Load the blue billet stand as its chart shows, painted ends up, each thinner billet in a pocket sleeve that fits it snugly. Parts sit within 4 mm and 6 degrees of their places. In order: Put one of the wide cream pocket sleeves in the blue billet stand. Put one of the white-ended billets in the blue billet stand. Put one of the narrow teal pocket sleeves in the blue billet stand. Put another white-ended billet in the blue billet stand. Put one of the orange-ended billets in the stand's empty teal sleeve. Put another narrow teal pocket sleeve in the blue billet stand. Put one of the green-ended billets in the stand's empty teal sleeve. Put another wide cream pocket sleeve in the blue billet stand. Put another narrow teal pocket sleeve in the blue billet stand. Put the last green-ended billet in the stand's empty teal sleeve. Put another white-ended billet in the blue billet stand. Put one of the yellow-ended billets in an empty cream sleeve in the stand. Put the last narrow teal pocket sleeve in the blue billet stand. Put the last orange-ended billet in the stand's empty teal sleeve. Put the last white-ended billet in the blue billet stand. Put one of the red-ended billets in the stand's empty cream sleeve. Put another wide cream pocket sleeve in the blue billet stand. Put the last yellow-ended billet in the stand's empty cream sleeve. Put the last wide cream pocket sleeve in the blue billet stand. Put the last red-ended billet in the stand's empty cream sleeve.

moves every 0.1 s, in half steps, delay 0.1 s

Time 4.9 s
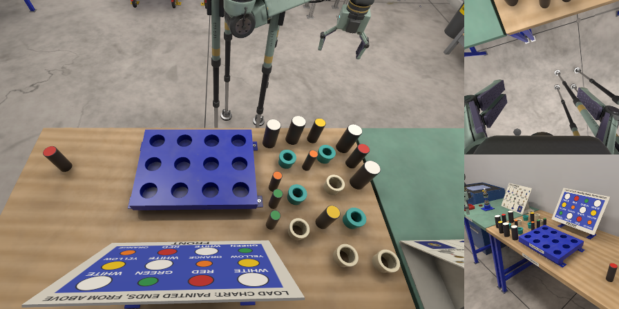C557 R598635448500600500403500524120e595615528

hold
B504500503
B515499512
B530497524
B544496534
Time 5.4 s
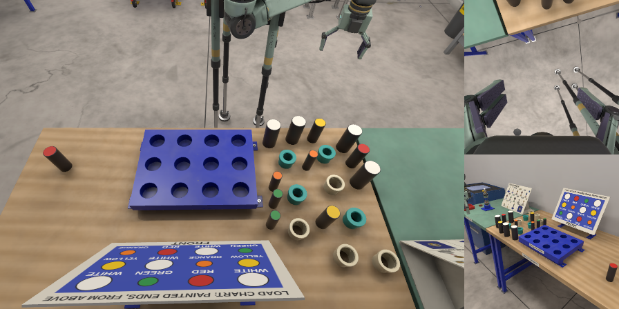C557 R600635445500600500402500520120e595615525

B555496542
B561497547
B561497548
B558497546
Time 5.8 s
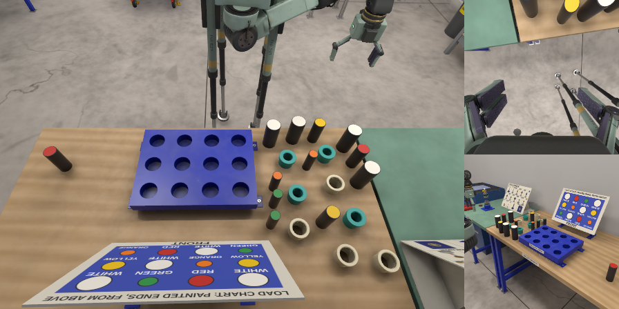C557 R608635432500600500400500508120e593615511

B551497541
B541497533
B526498521
B511499509
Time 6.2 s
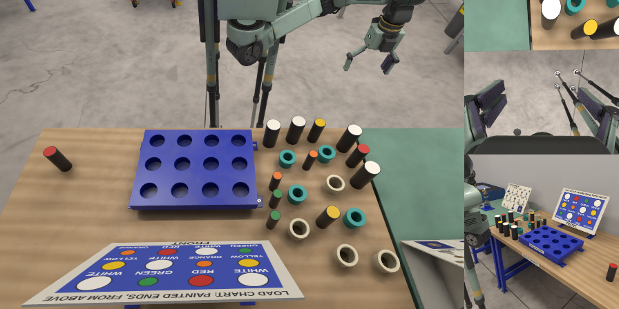C557 R616636423500600500400500498120e593615501

hold
hold
hold
hold
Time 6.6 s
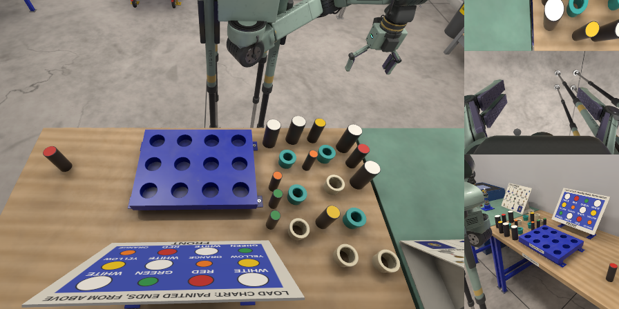C557 R616635424500600500400500498120e593615501

hold
hold
R492498477500500500460e493470490
R485496450500498500460e495456474
R477492425500498500460e506460449
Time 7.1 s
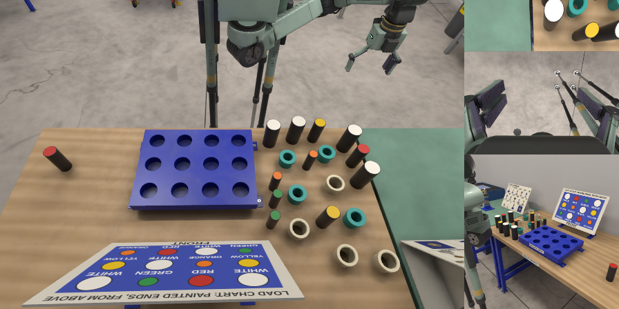C557 R615635421500600500400500498117e592611499

R473492409500496500461e518476430
R470492403500496500500e524490418
R469492405499496499500e520490417
R469490402499494499500e520496411
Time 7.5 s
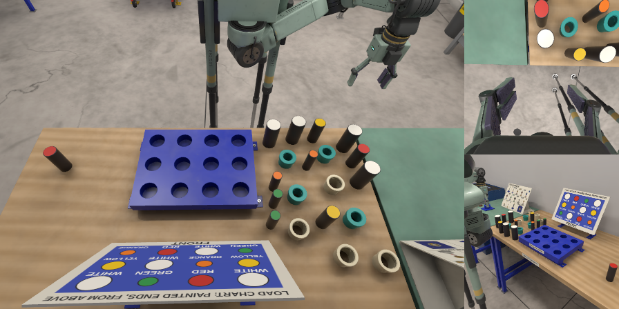C557 R610633403500600500400500495083e596607482

R469492402e513494410
R469492402499494501500e507494407
R470492403499494501500e503496405
R470490403499494499500
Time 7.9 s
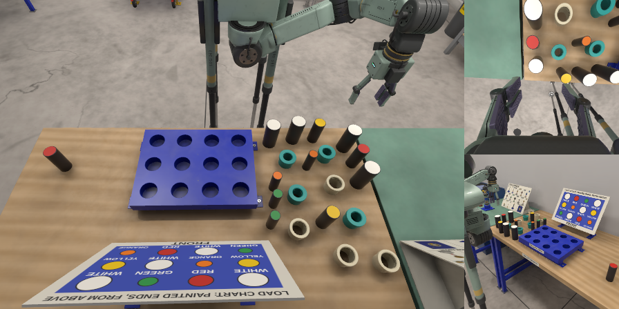C557 R603631382499600500400499491075e598606463

R470492403499494499500
R470492403
R470492401499496499500e475488408
R470492403499496499500e469486410
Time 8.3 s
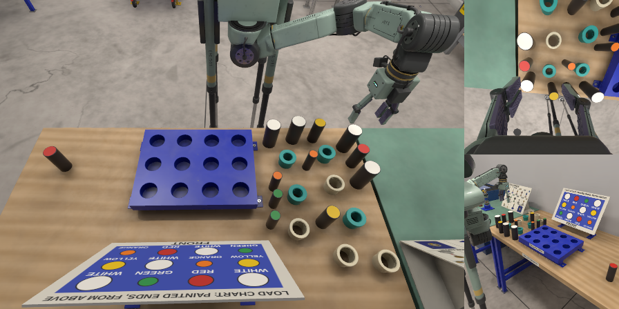C557 R597630362500600501401500487075e594604443

R470492406499496499500e465488412
R476494420497496500500
R481494435
R491496464
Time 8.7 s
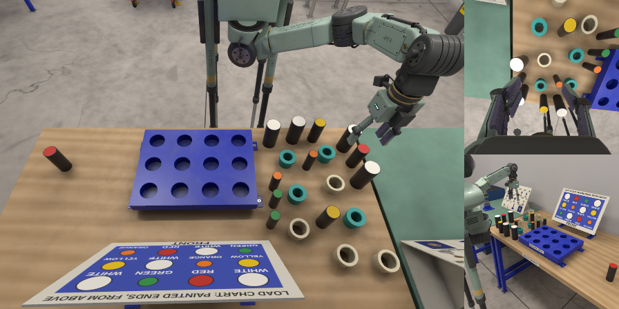C557 R591628345499600501401500484075e587602426

R497498486499500499500
hold
hold
R500520500
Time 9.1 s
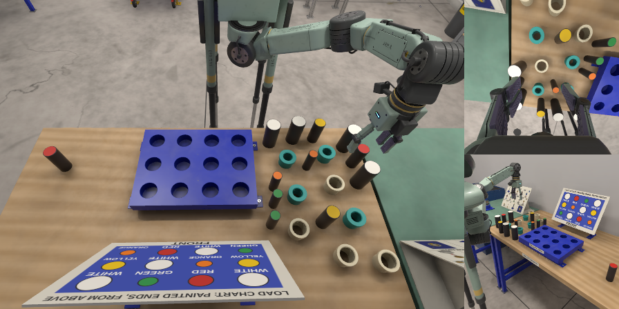C557 R590628341500600500401500484075e586602424

R499542501
R501566501e522528517
R501578501e525532520
R500586503e525534520
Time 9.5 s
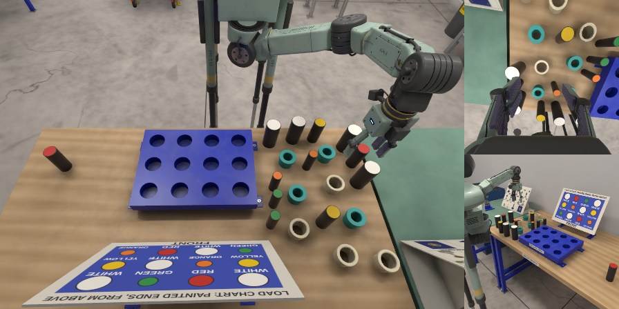C557 R590638342500600500401500484075e591608427

R500584503
R501570501
R501554501
R500530500
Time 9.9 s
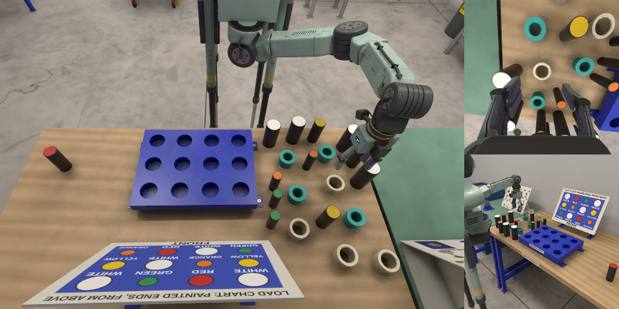C557 R590654342500600500401500484075e595615430

hold
hold
hold
hold
R500520500
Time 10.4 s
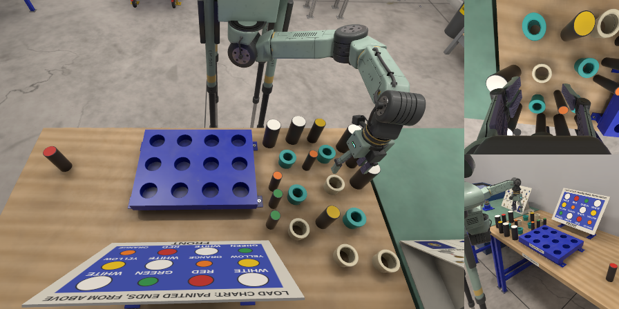C557 R590656342500600500401500484075e595616430

R500542500
R500568500e511526506
R500580500e513532507
R500580500e513536507
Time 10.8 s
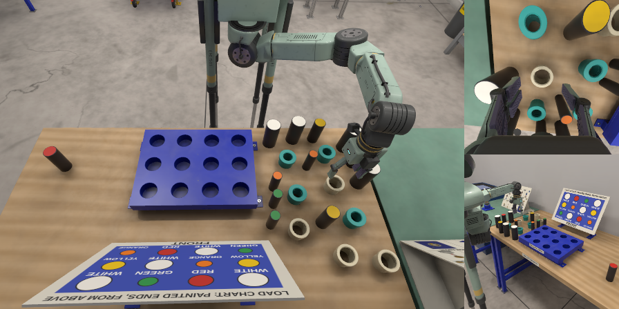C557 R590668342500600500401500484075e597621431

R500572500e511536506
R500550500e507524504
R500534500
R500518500
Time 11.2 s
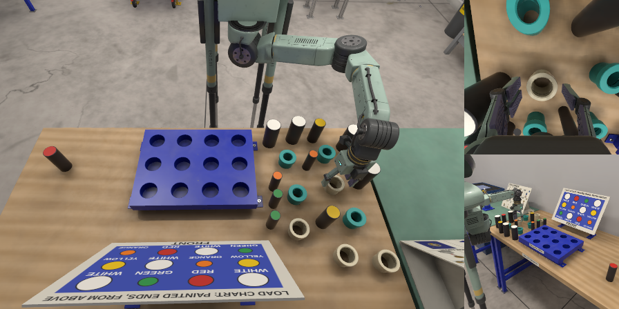C557 R590680342500600500401500484075e599626432

hold
hold
hold
R500498500500500500473
hold
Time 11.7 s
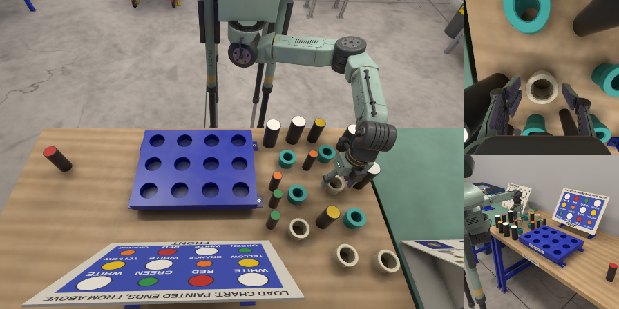C557 R590681342500600500401500484073e599627432

R500500500
hold
hold
hold
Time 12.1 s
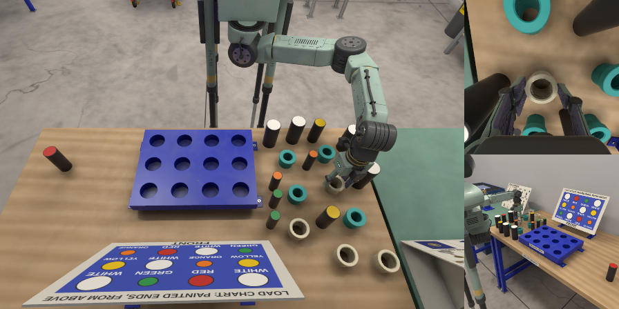C557 R590681342500600500401500484057e599627432

hold
hold
R500486500
R497458500
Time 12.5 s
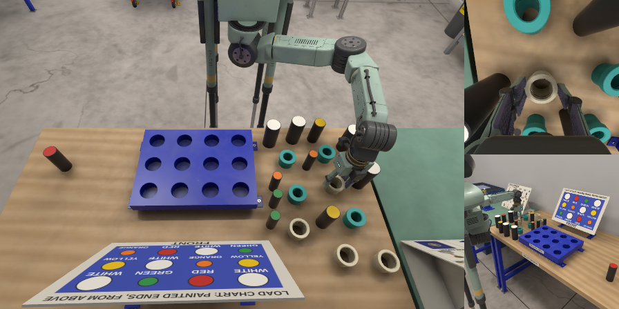C557 R590680342500600500401500484057e599627432

R489428503
R474410508e487452498
R453414512e486448503
R429424519e486452503
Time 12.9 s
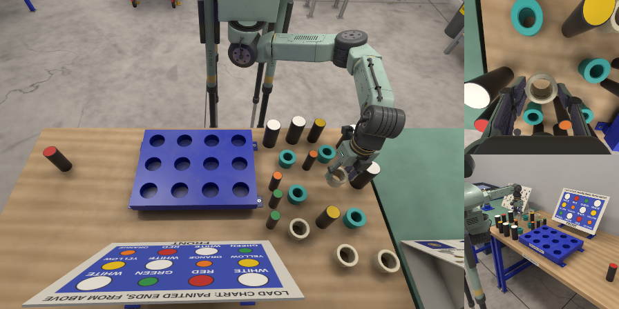C557 R585663343500600499401500484057e597618432

R410446525e490466504
R398460530e491472506
R392476529501498501500e490476498
R392488529e489480494
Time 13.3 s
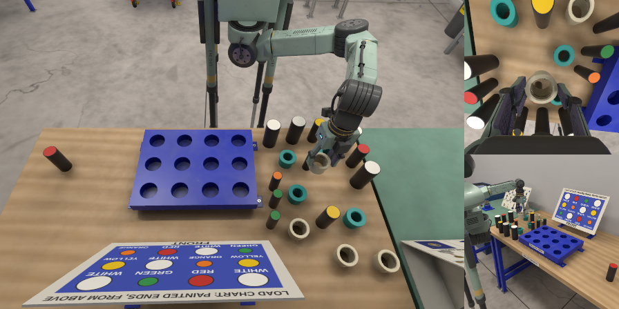C557 R565654349501600499401501484057e595611433

R392494529e489482489
R388496531e486482486
R389496529501498501500e483480480
R388498531e481486471
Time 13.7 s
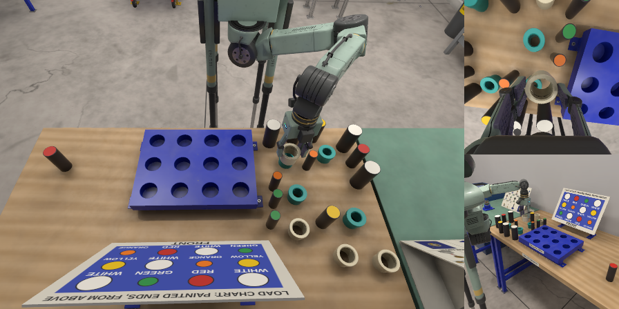C557 R543653356501600500402501483057e592607430

R386496529e482506456
R392496529499498501500e480512450
R391496528e471494453
R389496529e464496446
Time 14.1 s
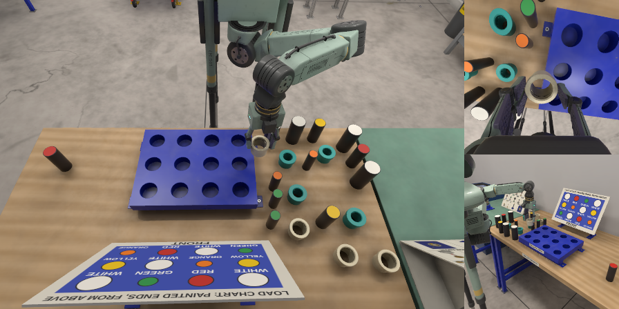C557 R520653362501600499402501481057e587607421

R388496531501498501500e460504436
R392498529
R392496529e446498436
R391498531e440506433
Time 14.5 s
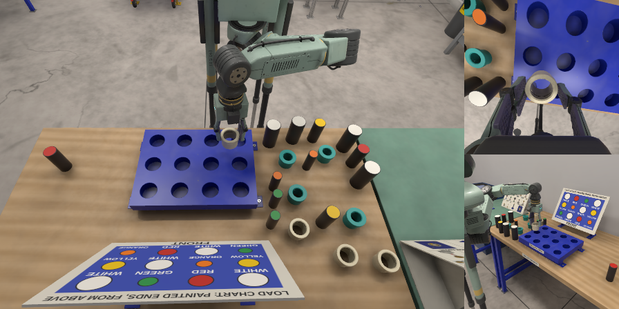C557 R497652368501600500402501480057e577606408

R391502531
R392508529e426504435
R396518528e426516435
R402532525500498503500e427518442
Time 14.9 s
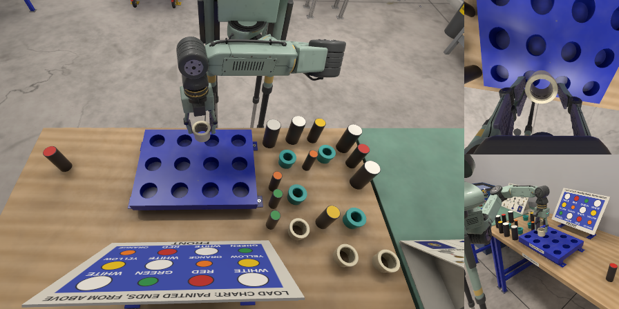C557 R475653375501600500402501481057e561607394

R423542521
R455546513
R480536505
R496518501
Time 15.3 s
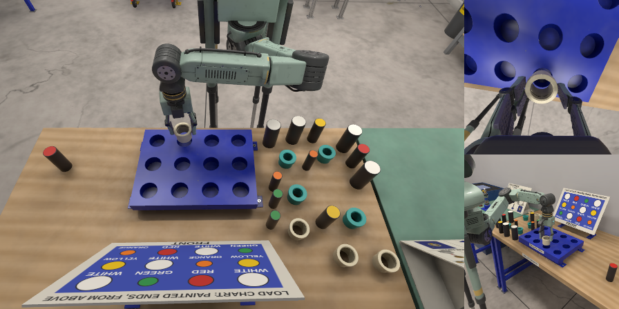C557 R464662378500600500402500480057e553610388

R500506500500500500500
hold
hold
R501504499
R501510499
